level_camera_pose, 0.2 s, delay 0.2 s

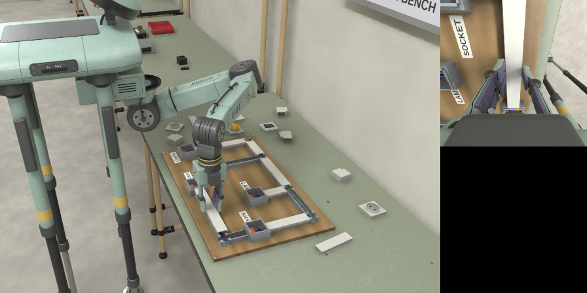R -28 821 1036, 0 100 0, -94 0 -35, 29. Base. Camera 876, 0 52 86, 100 0 0
R493705509500600500406500465029 B500500500

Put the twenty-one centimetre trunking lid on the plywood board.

R493707509500600500406500465019
